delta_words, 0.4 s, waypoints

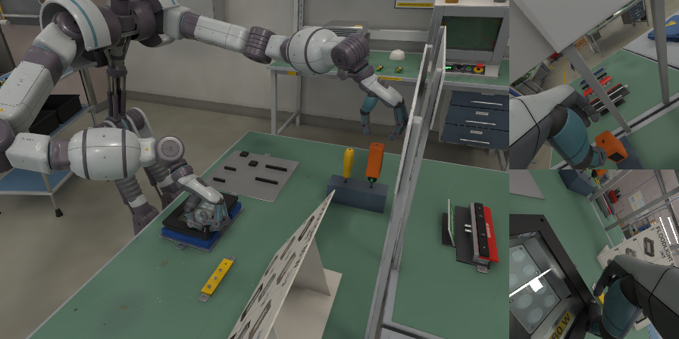R -166 692 814, -10 90 -42, 97 0 -24, 5, tips 24 40 133, 27 77 135, 8 54 93. L 364 477 1000, 0 100 -1, -91 1 41, 52, tips 21 -22 153, 33 -94 155, 9 -94 154. Base. Camera 1550, -2 51 86, 100 3 0

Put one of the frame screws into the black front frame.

R close 5t500505500i500494500m500500500 L right 0 open 1t500500500i500500500m500500500 B500500500
